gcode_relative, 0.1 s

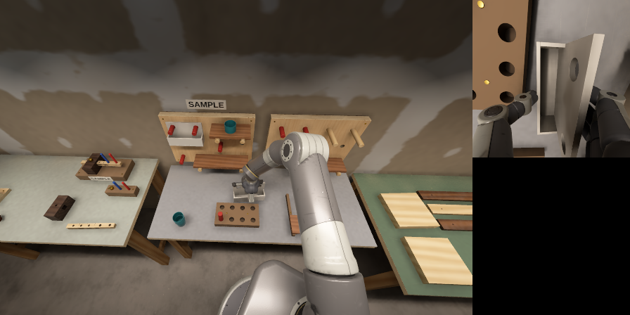R 526 379 66, 10 6 -99, 84 54 12, 48, tips 0 -36 175, 30 35 178, 0 35 178, -30 35 177. Base. Head 28 50. Camera 8 193 1046, 57 30 -77, 47 -88 0

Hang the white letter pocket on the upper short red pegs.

G91 G1 X-0.3 Y-0.2 Z2.5 A0.0 B0.0 C0.0 S32.8
